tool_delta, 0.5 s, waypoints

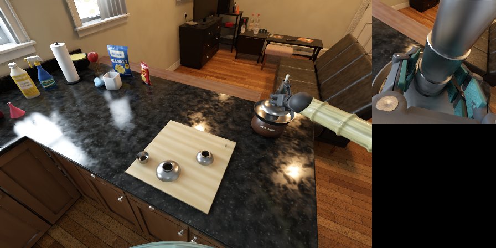R 491 539 795, 10 49 86, 99 0 -11, 56. Base. Head 18 42. Camera 740, 0 67 74, 100 0 0

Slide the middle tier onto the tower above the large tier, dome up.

R499500501500500500527 B500500500
